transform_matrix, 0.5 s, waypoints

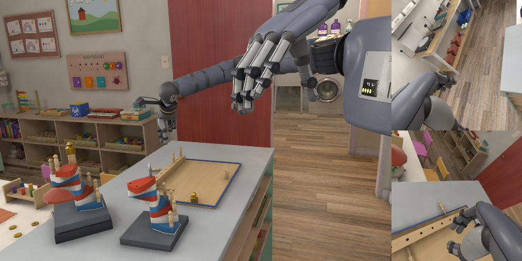R 520 -593 193, 0 4 -100, -6 -100 -4, 20, tips 15 29 124, 24 64 126, 7 64 125, -10 40 66, -21 39 59. L 519 178 465, 0 0 -100, -100 0 0, 96, tips 15 12 123, 21 -106 124, 4 -106 125, -13 -107 122, -28 -104 102. Base. Camera 760 546 541, -30 -92 -26, -95 32 -5
right matrix: 0.998 -0.059 0.000 0.520 -0.059 -0.998 0.036 -0.593 -0.002 -0.036 -0.999 0.193; gripper: 0.020; thumb: 0.015 0.029 0.124; index: 0.024 0.064 0.126; middle: 0.007 0.064 0.125; ring: -0.010 0.040 0.066; little: -0.021 0.039 0.059
left matrix: 0.001 -1.000 -0.001 0.519 -1.000 -0.001 -0.001 0.178 0.001 0.001 -1.000 0.465; gripper: 0.096; thumb: 0.015 0.012 0.123; index: 0.021 -0.106 0.124; middle: 0.004 -0.106 0.125; ring: -0.013 -0.107 0.122; little: -0.028 -0.104 0.102
base: 0.000 0.000 0.000

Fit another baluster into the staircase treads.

right matrix: 0.975 -0.221 -0.004 0.468 -0.221 -0.975 0.002 -0.710 -0.004 -0.001 -1.000 0.132; gripper: 0.019; thumb: 0.015 0.030 0.125; middle: 0.007 0.065 0.125
